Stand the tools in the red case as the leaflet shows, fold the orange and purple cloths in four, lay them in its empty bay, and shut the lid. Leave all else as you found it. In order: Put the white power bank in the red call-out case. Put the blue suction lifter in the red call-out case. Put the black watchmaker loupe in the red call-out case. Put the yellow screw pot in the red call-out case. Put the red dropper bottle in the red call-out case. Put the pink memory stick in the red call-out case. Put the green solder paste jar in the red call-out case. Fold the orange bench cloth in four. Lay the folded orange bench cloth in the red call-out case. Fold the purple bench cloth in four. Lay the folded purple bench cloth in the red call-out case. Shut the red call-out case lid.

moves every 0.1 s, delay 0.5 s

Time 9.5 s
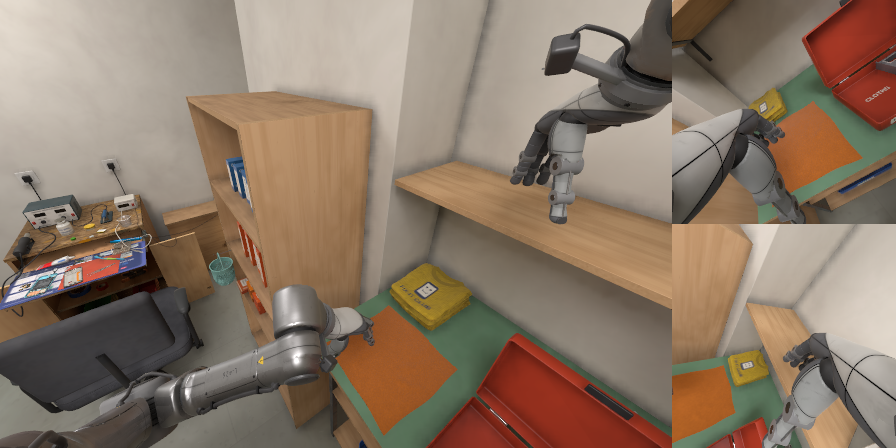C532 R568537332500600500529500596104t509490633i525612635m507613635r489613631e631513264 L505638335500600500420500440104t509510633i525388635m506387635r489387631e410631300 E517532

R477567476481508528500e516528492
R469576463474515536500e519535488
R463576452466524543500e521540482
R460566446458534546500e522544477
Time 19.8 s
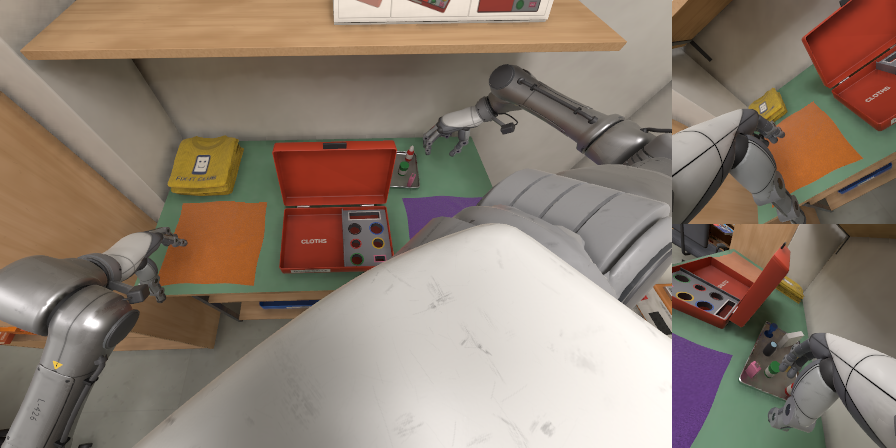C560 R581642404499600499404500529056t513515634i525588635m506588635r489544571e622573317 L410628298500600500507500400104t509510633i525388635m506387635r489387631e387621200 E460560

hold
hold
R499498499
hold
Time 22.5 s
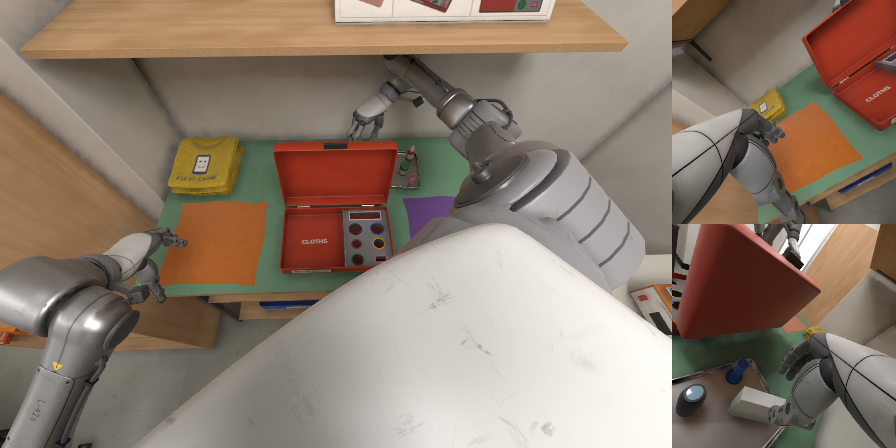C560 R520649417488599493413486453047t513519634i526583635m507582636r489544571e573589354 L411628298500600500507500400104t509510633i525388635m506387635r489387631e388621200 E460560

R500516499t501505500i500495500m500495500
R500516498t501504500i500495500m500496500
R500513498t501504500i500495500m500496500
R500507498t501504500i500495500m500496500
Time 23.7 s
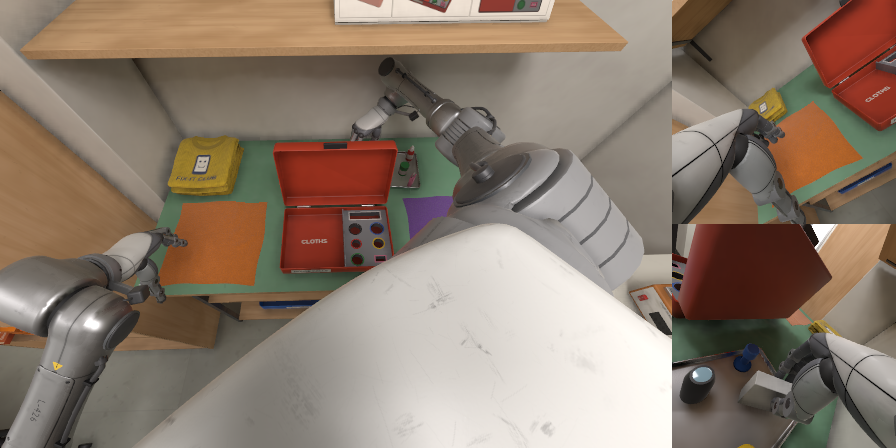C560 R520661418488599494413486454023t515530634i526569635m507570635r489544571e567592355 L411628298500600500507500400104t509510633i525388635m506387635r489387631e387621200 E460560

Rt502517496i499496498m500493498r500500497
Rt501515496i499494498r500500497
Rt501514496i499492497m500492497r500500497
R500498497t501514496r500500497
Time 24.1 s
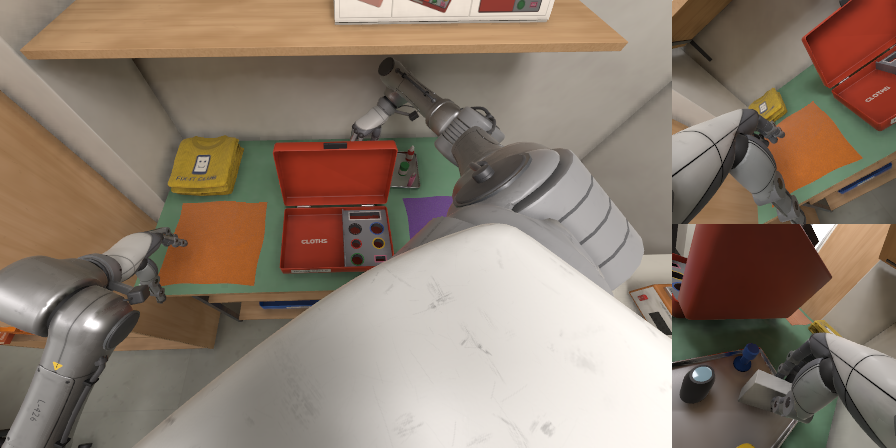C560 R520660418488599494413486454022t515529634i526564636m507571635r489544571e567592355 L411628298500600500507500400104t509510633i525388635m506387635r489387631e387621200 E460560

Rt501514496r500500497
Rt501514496m499493498r500500497
Rt501514496r500501497
Rt501514496r500501497
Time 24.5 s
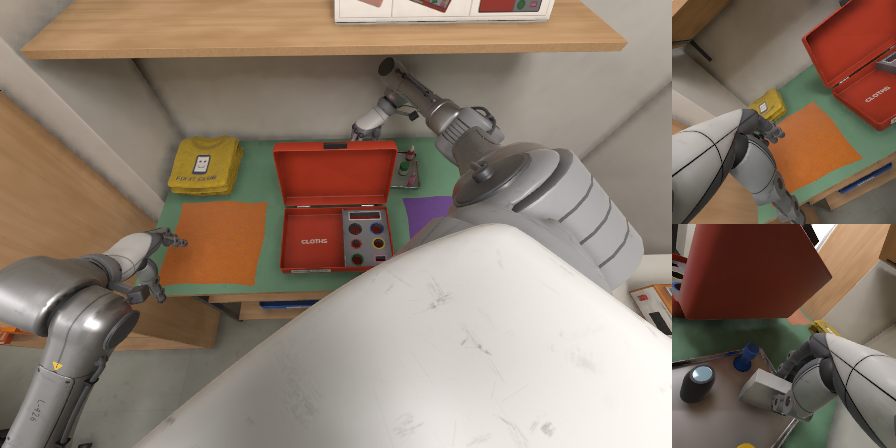C560 R520661418488599494413486454018t516533634i526565636m507570635r489544568e567592355 L411628298500600500507500400104t509510633i525388635m506387635r489387631e387621200 E460560

Rt501514496r500501497
R500494498t501514496r500501498
R500486498t501514496r500501498
R502474498500502500500t501515496r500501499
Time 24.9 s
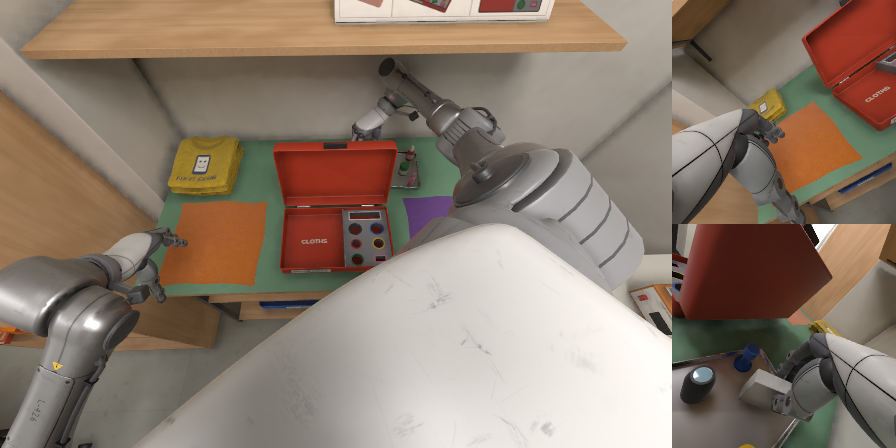C560 R521661417488599494413486454018t516533634i526565635m507569635r489544565e568593354 L411628298500600500507500400104t509510633i525388635m506387635r489387631e387621200 E460560

R505462497500505500500t501515496r500501499e524487497
R511460495499509500500t501515496e531486493
R515466493499514501500t501515496e536489487
R518477492499518501500t501515496
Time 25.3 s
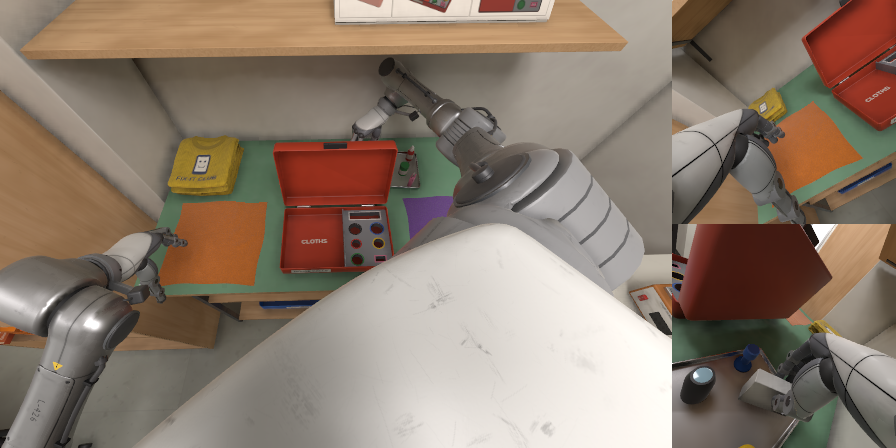C560 R521659417488599494412486454018t516533634i526565635m506569635r489545561e569592354 L411628298500600500507500400104t509510633i525388635m506387635r489387631e387621200 E460560

R519488492498519501500t501515496
R519495492498518501500t501515496
R518499493499518501500t501515496
R518501492500518500500t501515496
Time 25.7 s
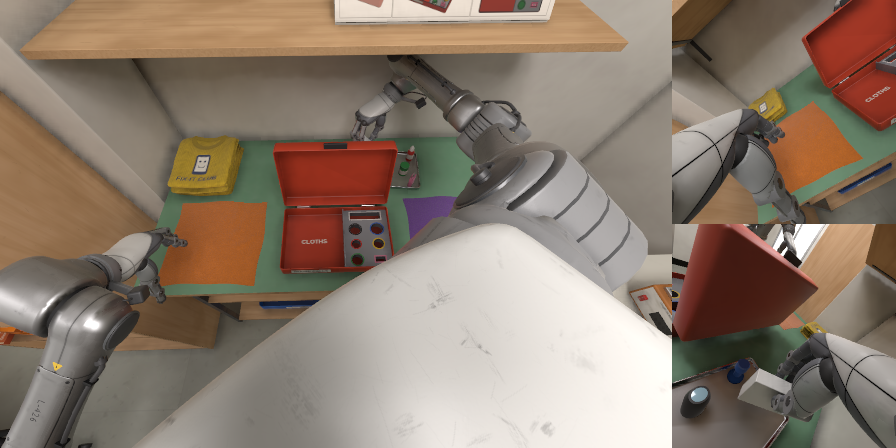C560 R523647417488599494409487460018t516532634i526565635m506569635r489546560e579588352 L411628298500600500507500400104t509510633i525388635m506387635r489387631e387621200 E460560

R518501492500518500500t501515496
R518500492500518500500t501515496
R517499493500518499500t501515496
R516499494500518498500t501515496
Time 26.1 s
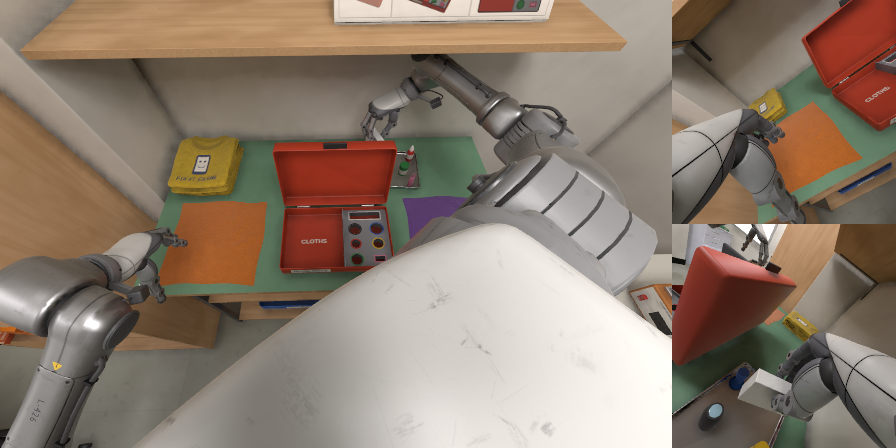C560 R532641414486599496402485490018t516532634i526564635m506569635r489546560e598586340 L410628298500600500507500400104t509510633i525388635m506387635r489387631e387621200 E460560

R515498494500518498500t501515496
R516497494500518497500t501515496e518487484
R516497494499518496500t501515496m500493497e516485486
R515497494499518496500t501515496e513488488
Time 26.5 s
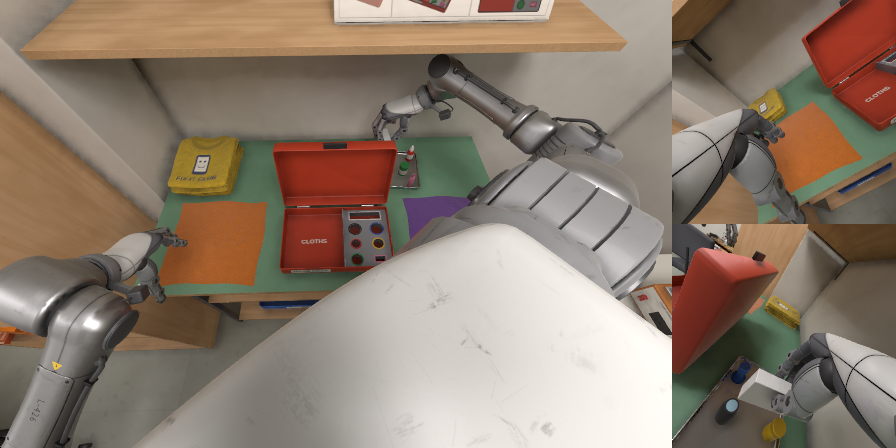C560 R539642411485599499403486518018t516532634i526564635m506569635r489546560e609584330 L410628298500600500507500400104t509510633i525388635m506387635r489387631e387621200 E460560

R514496495499518496500t501515496
R513495495499517496500t501515496
R513495494499517496500t501515496
R512496493499518496500t501515496
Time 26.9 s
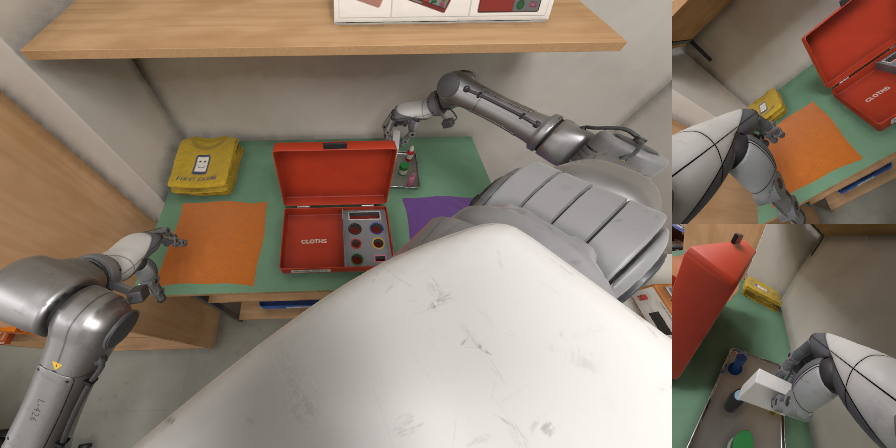C560 R547642410490599502411490544018t516532634i526564635m506569635r489546560e617579322 L410628298500600500507500400104t509510633i525388635m506387635r489387631e387621200 E460560

R511497491499518496500t501515496
R509497488499518496500t501515496
R508498485499518497500t501515496
R506499481500518497500t501515496
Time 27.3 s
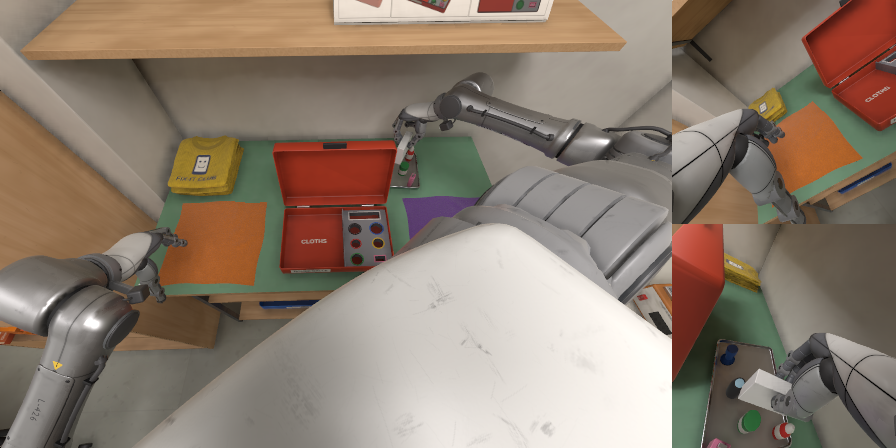C560 R553641408497600502425496566018t516532634i526564635m507568635r489546560e621577317 L410628298500600500507500400104t509510633i525388635m506387635r489387631e387621200 E460560

R504501477501518497500t501515496
R501502473501518498500t501515496
R498503469502518498500t501515496
R496505465503518497500t501515496
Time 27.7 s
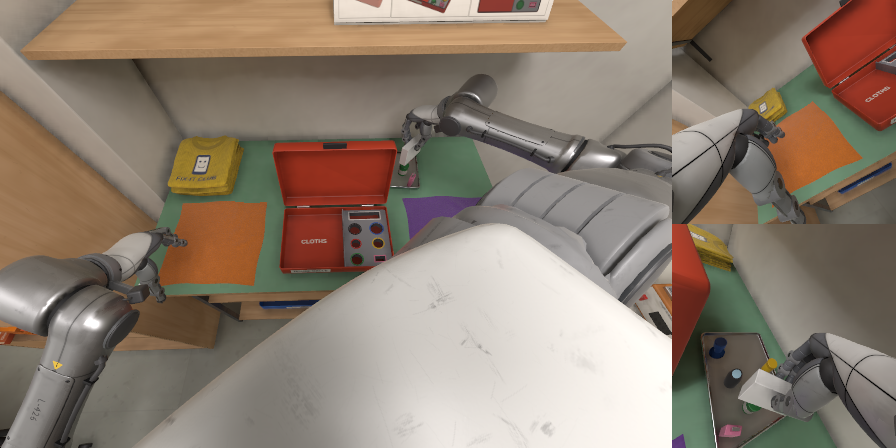C560 R558640404502600500446501584018t516532634i526564635m507568635r489546560e622582310 L410628298500600500507500400104t509510633i525388635m506387635r489387631e387621200 E460560

R493506460504518497500t501515496
R490507456505517497500t501515495
R487509452505516497500t501515495
R483510449505516497500t501515496
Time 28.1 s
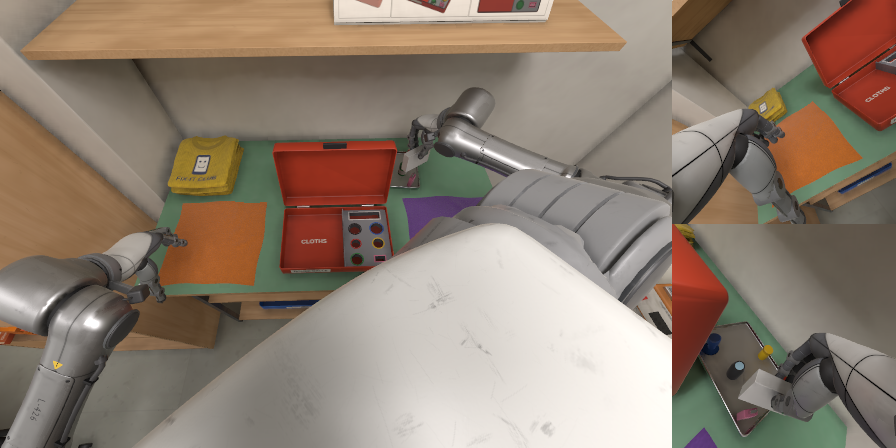C560 R560641394505600501471501596018t516532634i526564635m507568635r489546560e621593299 L410628298500600500507500400104t509510633i525388635m506387635r489387631e387621200 E460560

R478509449505516497500t501515496e471535469
R471507454505514498500t501515496e467533476
R464505461504511500500t501515496e462533485
R457502475502506502500t501515496e460530498
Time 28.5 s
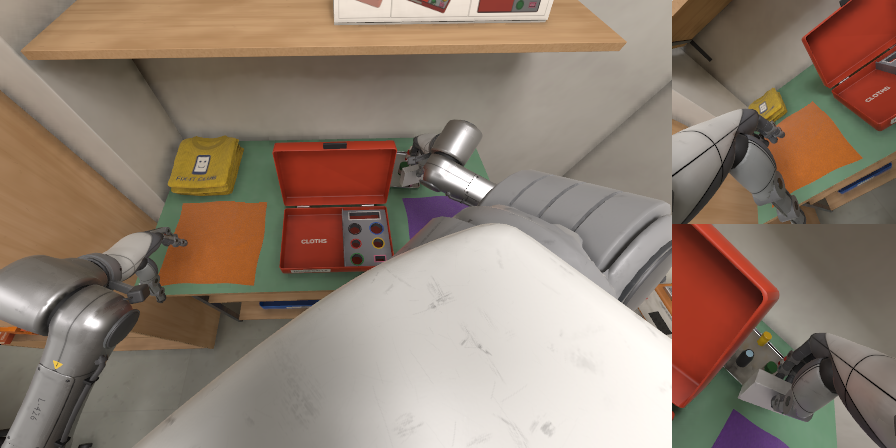C560 R557644377510599506497494600018t516532634i526564635m507568635r489546560e614608285 L410628298500600500507500400104t509510633i525388635m506387635r489387631e387621201 E460560

R451498492500499505500t501515496e463525514
R452499504499495507500t501515496e469519521
R459506509499494507500t501515496e476513518
R470513508499495505500t501515496
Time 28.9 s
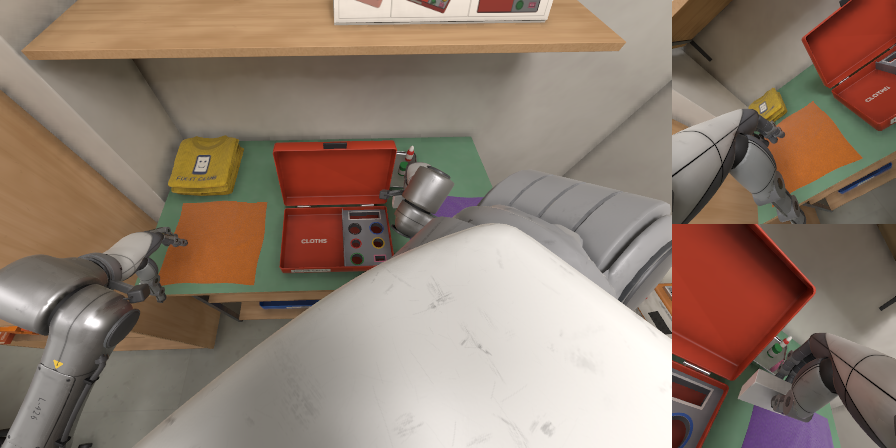C560 R547647358515598513520485597018t516532634i526564635m507568635r489546560e600622273 L410628299500600500507500400104t509510633i525388635m506387635r489387631e387621201 E460560

R484517503499497503500t501515495
R494514500500498502500t501515495
Rt501515496
Rt501515496
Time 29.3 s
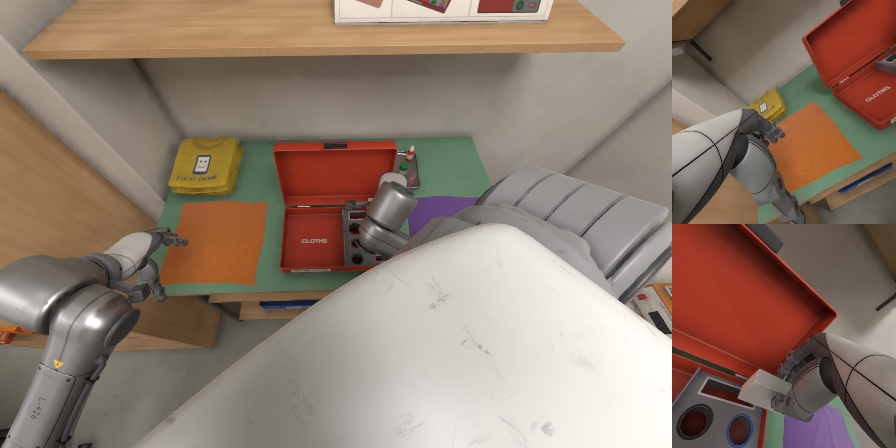C560 R527647356507599514521485597018t516532634i526564635m507568635r489546560e587631279 L410628299500600500507500400104t509510633i525388635m506387635r489387631e387621201 E460560

R500499499t501515496
Rt501515496
Rt501515496
Rt501515496
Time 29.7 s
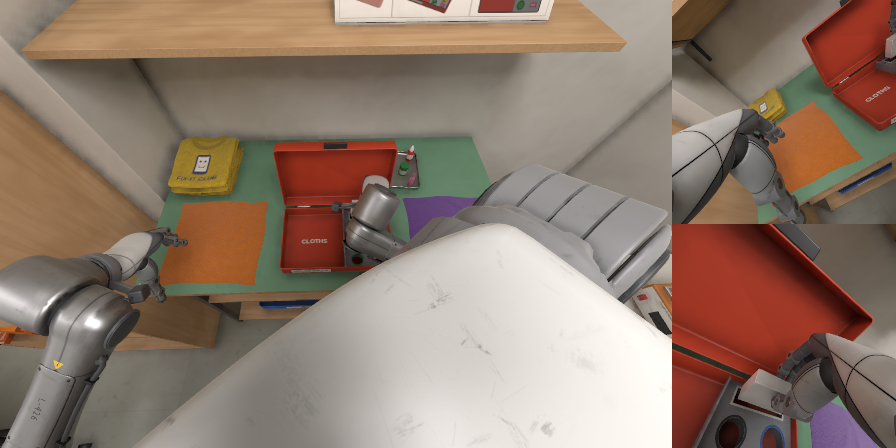C560 R520654357503599514517486598018t516532634i526564635m507568635r489546560e585632278 L411628298500600500507500400104t509510633i525388635m506387635r489387631e387621201 E460560

R501499500t501515496
Rt501515496
Rt501515496
Rt501515495
Rt501515495
R500499499t501515496
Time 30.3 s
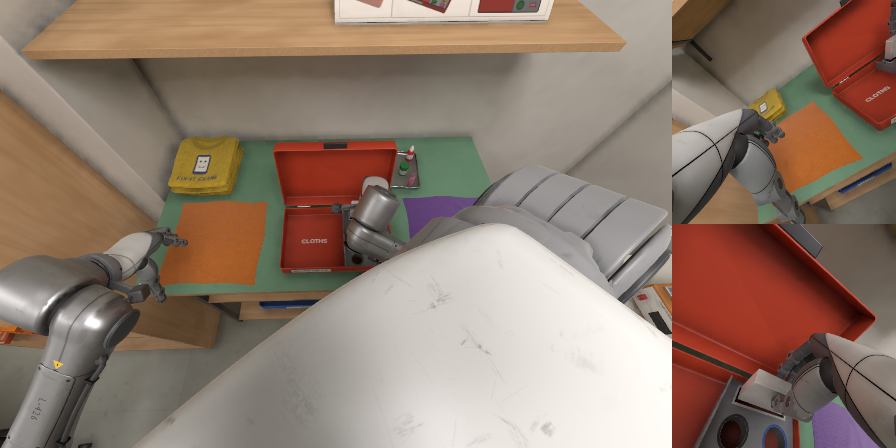C560 R520654357502599514517486598018t516532634i526564635m507568635r489546560e586632278 L410628298500600500507500400104t509510633i525388635m506387635r489387631e387621201 E460560

R499501499497500499500t501515496
R498503500495501498500t501515496
R499503500t501515496
R500504499499500499500t501515496
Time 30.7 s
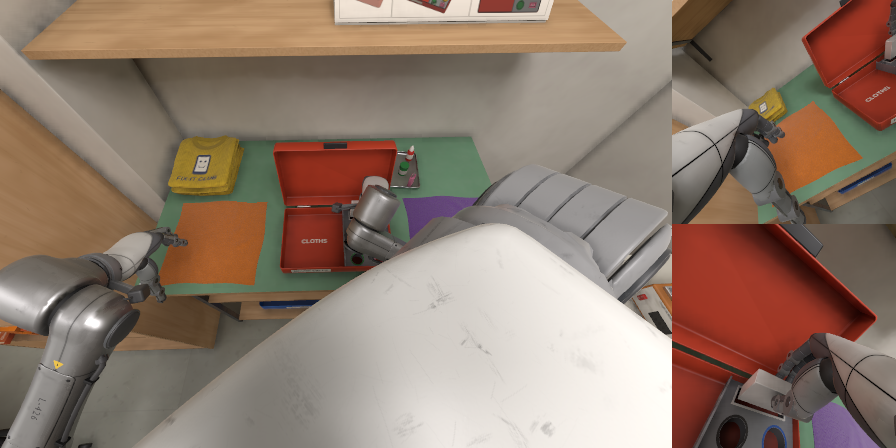C560 R520654358502599514517486598018t516532634i526564635m507568635r489546560e586632279 L410628298500600500507500400104t509510633i525388635m506387635r489387631e387621201 E460560

R500504499t501515496
R501504499t501515496i498494498
R501504499t501516496
R500505499t501515496
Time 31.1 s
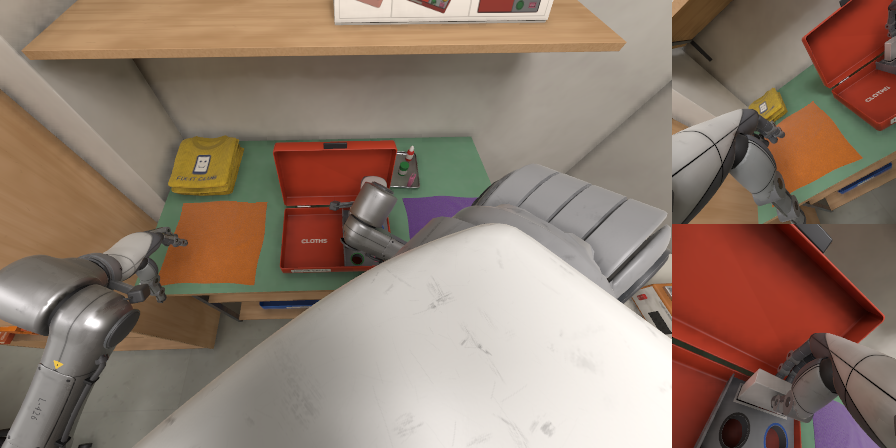C560 R520656358504600509518490598018t516532634i526564635m507568635r489546560e583633280 L410628298500600500507500400104t509510633i525388635m506387635r489387631e387621201 E460560

R500505499t501515495
R501504499t501515495
R501504498t501515495
Rt501515496
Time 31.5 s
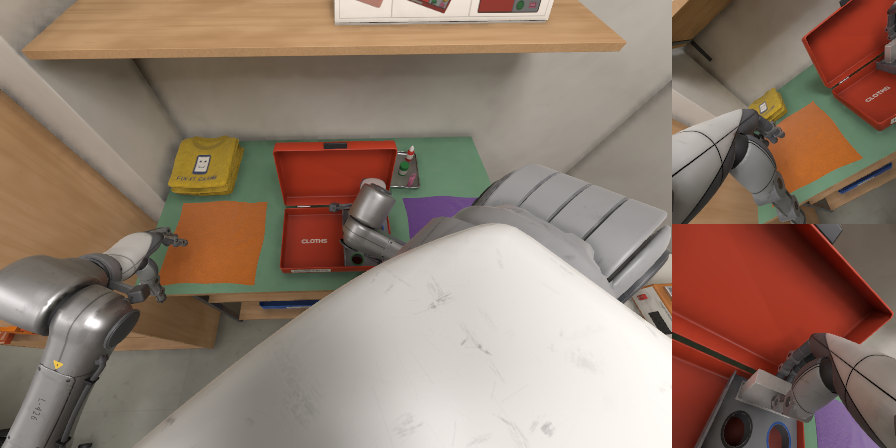C560 R520658358505599509517491598018t516532634i525564635m507568635r489546560e583633280 L410628298500600500507500400104t509510633i525388635m506387635r489387631e387621201 E460560

R500500499t501515496
R500499499t501515496
Rt501515496e502499503
Rt501515496
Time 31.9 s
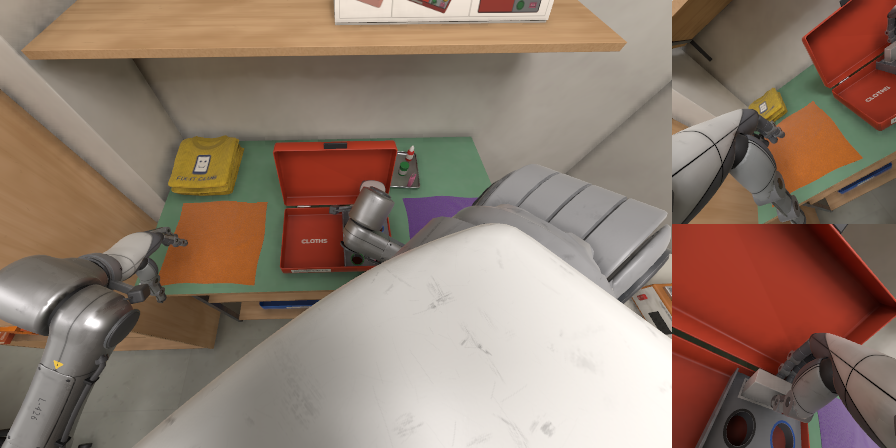C560 R520661358505599509517490598018t516532634i525565635m507568635r489546560e584633279 L410628298500600500507500400104t509510633i525388635m506387635r489387631e387621201 E460560

Rt501515496
Rt500513497i499494499m500494498
Rt500505498i500498499m500498499
Rt500499500i500500499m500501500
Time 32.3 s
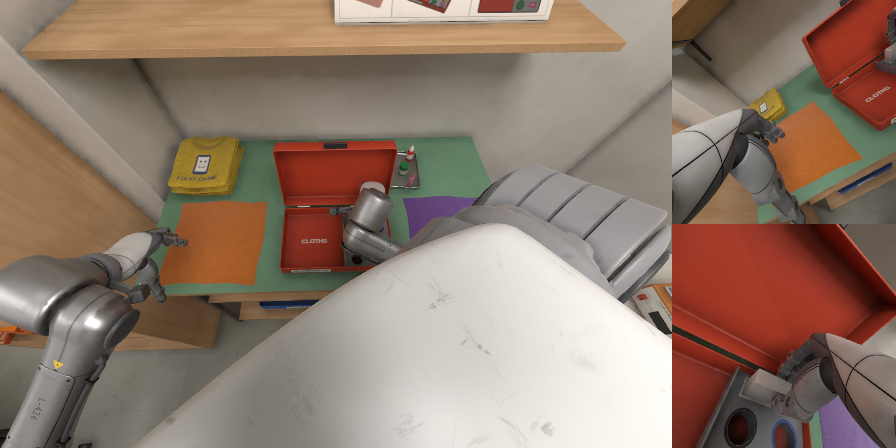C560 R520661358505599509517490598018t516532634i525565635m507568635r489546560e584632279 L410628298500600500507500400104t509510633i525388635m506387635r489387631e387621201 E460560

R500498499i500501500
R500497499
R501493499t500499500i500501500m500501500
R502488498t500498500i500502500m500502500
R508482495500503500500t499494500i500507500m500506500r500499502
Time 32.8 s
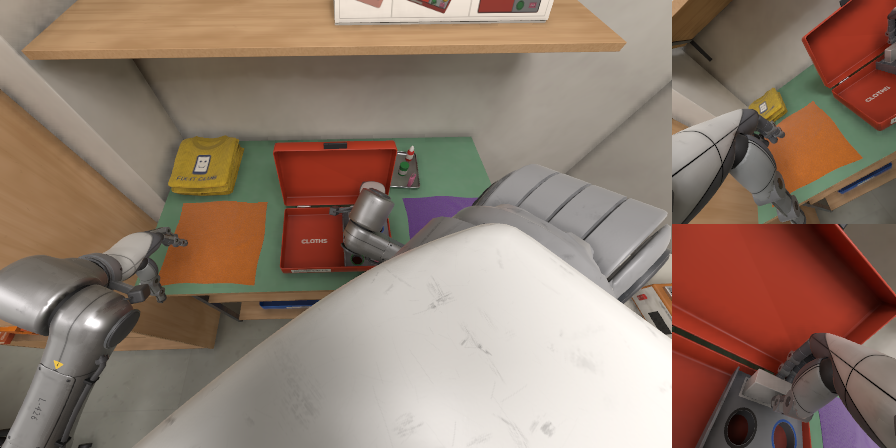C560 R520661358505599509517490598020t515531634i525565635m507569635r489546560e584632279 L410628298500600500507500400104t509510633i525388635m506387635r489387631e387621201 E460560

R515477491501506499500t499492500i500511500m500509500r500499506
R527479483501510497500t499491500i500513500m500511500r500499507e506498488
R538485477502513496500m500507500r500499506e512495478
R545493477502515496500m500503500r500499505e516492471
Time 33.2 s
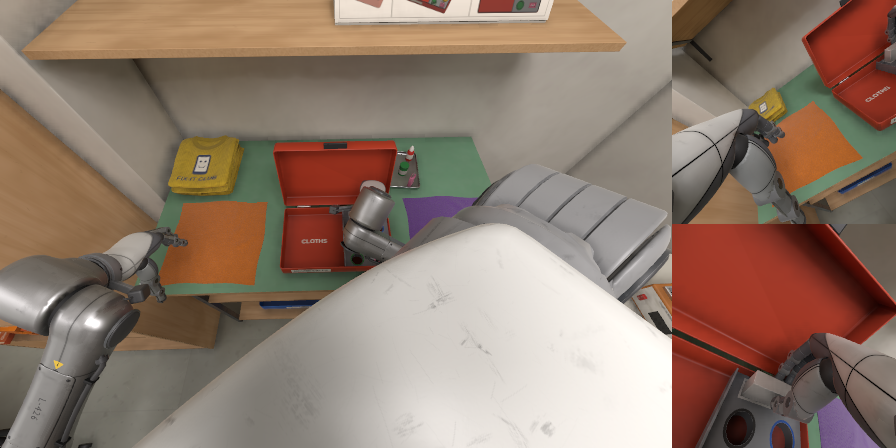C560 R520658358505600509517491598023t515530634i525567635m507571635r489546560e584632280 L410629298500600500507500400104t509510633i525388635m506387635r489387631e387621201 E460560

R549498480501515496500r500499504e518489470
R548499497e524484481
R545499517499501500500e531479496
R537498534498494502500e534476511
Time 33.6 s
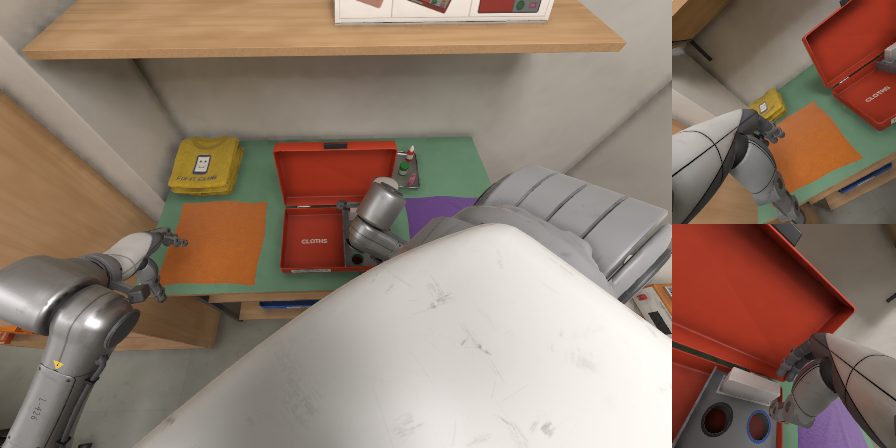C560 R531650351509599510530488595045t514521634i525581635m507582635r489545567e587631273 L411629298500600500507500400104t509510633i525388635m506387635r489387631e387621201 E460560

R529497544498488503500e534474521
R522496549498485504500e532473528
R517495551498484505500e528473533
R513494552498483505500e524472536
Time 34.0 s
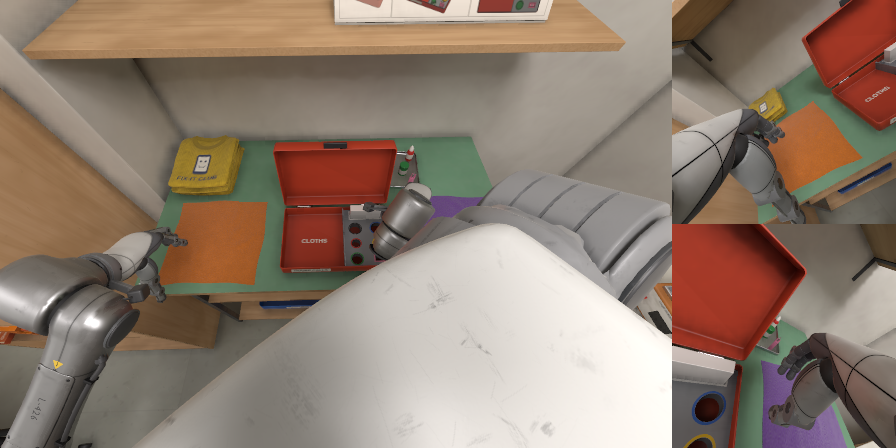C560 R552649351512599509541487590047t513519634i525582635m507583635r489544571e598624266 L410628299500600500507500400104t509510633i525388635m506387635r489387631e387621201 E460560

R510492552498482504500
R506490552497482504500
R502488551497482503500
R495483549498482502500
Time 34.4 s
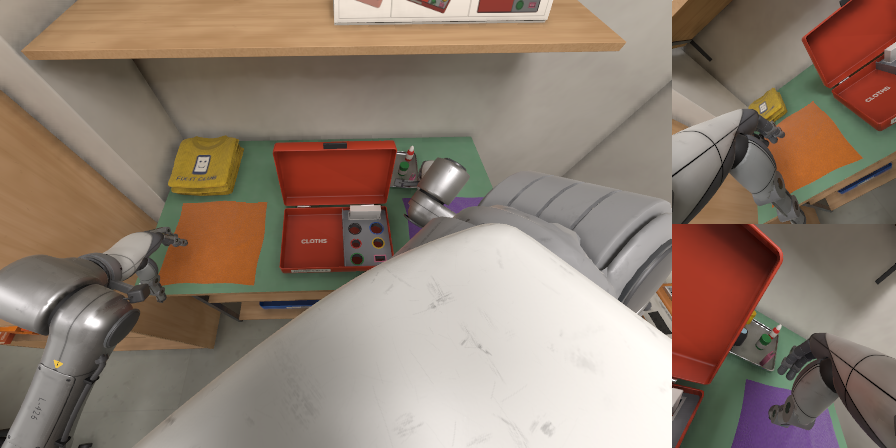C560 R561648371505600506523493597047t513519634i525582635m507583635r489544571e611612277 L410628299500600500507500400104t509510633i525388635m506387635r489387631e387621201 E460560

R486479545498483501500
R475476534499483499500
R467476522501484498500
R469482511501483499500
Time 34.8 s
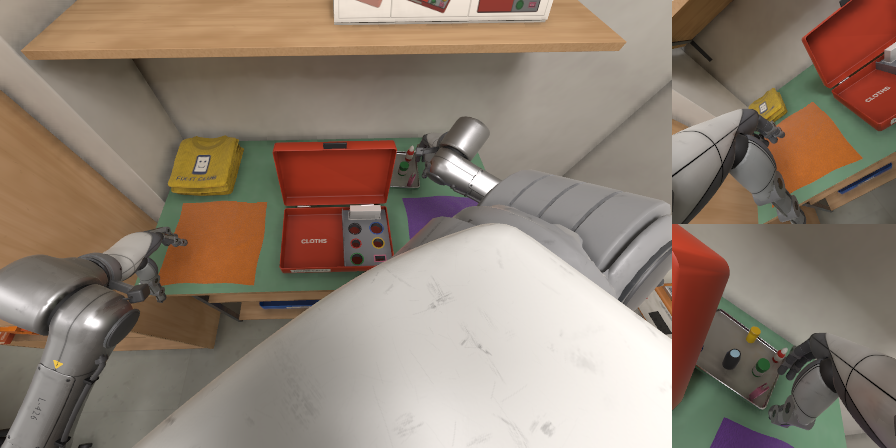C560 R564645393499600500496500600047t513519634i525582635m507583635r489544571e618599296 L410628298500600500507500400104t509510633i525388635m506387635r489387631e387621201 E460560

R474489503501482499500
R479495498501482500500
R482499496501482500500
R483500496501481501500
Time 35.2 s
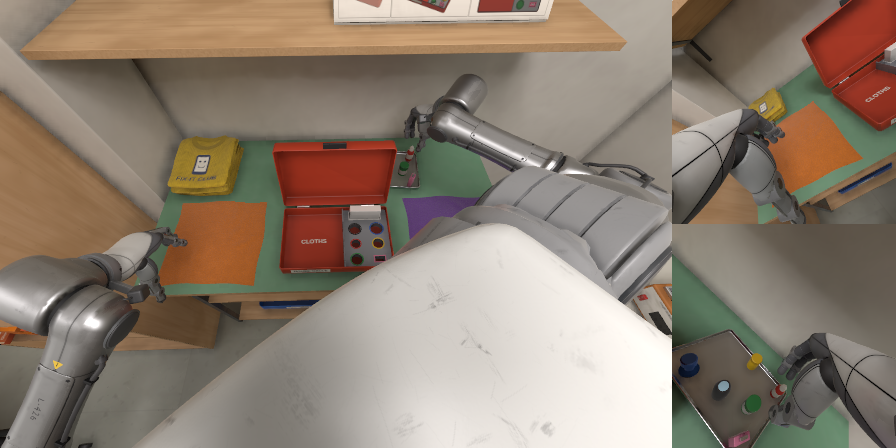C560 R554636408500600498471502596047t513519634i525582635m507583635r489544571e617588315 L410628298500600500507500400104t509510633i525388635m506387635r489387631e387621200 E460560

R484501495500481501500
R485503493500482500500
R486503493500482500500
R487503493500482501500
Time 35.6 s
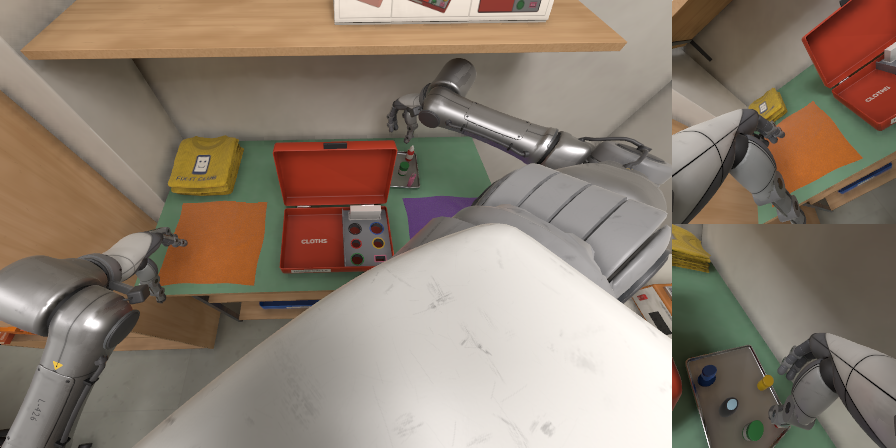C560 R544634409502600499446502584047t513519634i525582635m507583635r489544571e616582322 L410628298500600500507500400104t509510633i525388635m506387635r489387631e387621200 E460560

R487504492500482501500
R487505491500481501500
R488504492500482501500
R488505492500482501500
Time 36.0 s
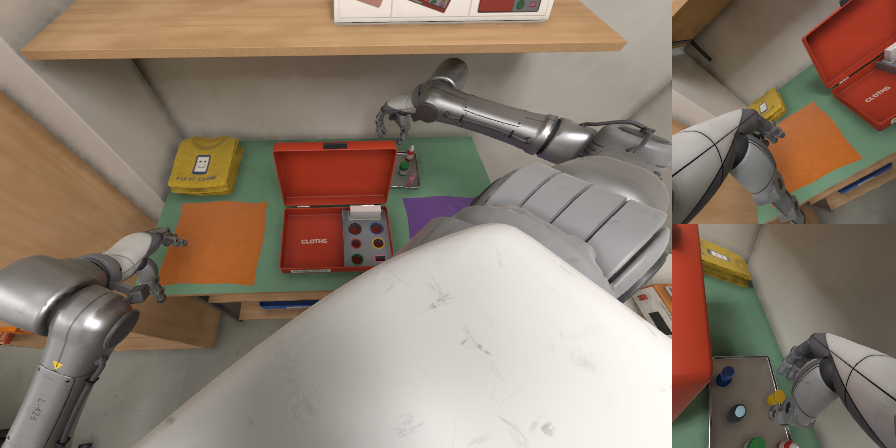C560 R538636407502600500425502566047t513519634i525582635m507583635r489544571e615577326 L410628298500600500507500400104t509510633i525388635m506387635r489387631e387621200 E460560

R488506492499481500500
R488507492499481500500
R488507492500482501500
R488507491500482501500
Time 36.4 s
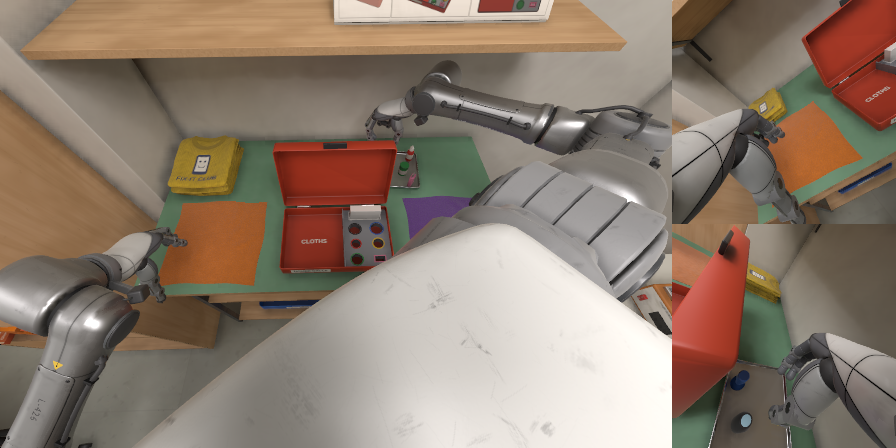C560 R532638404501600500410501543047t513519634i525582635m507583635r489544571e613574330 L410628298500600500507500400104t509510633i525388635m506387635r489387631e387621200 E460560

R488508491500482500500
R488510492500482500500
R488512492499483500500
R491513494499487500500
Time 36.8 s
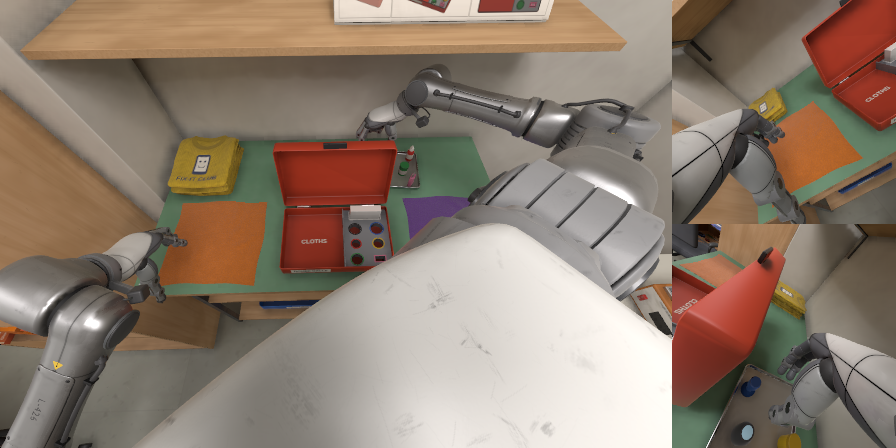C560 R527642401501600500401501516047t513519634i525582635m507583635r489544571e609576335 L410628298500600500507500400104t509510633i525388635m506387635r489387631e387621200 E460560

R494514495500491500500
R497509497500495500500
R499502497500498500500
hold
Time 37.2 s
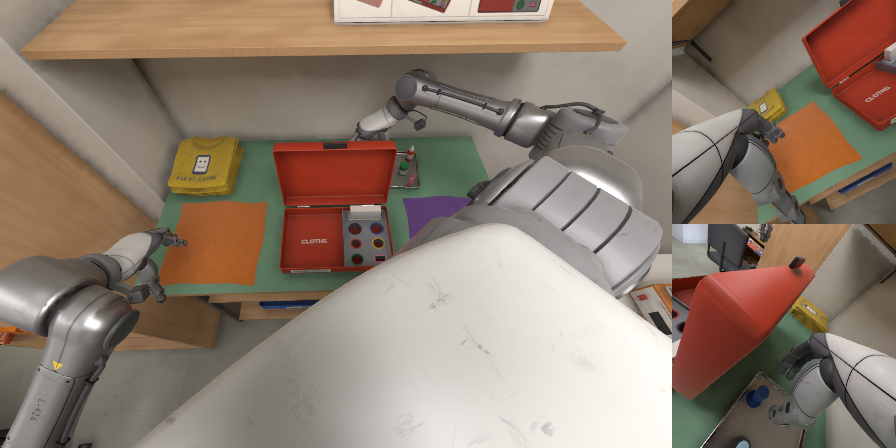C560 R522647398500600500401500488047t513519634i525582635m507583635r489544571e602581339 L410628298500600500507500400104t509510633i525388635m506387635r489387631e387621200 E460560

hold
R500506499t500502500i500499500m500499500
R500514499t501505500i500495500m500496500
R499517499t501506500m500495500
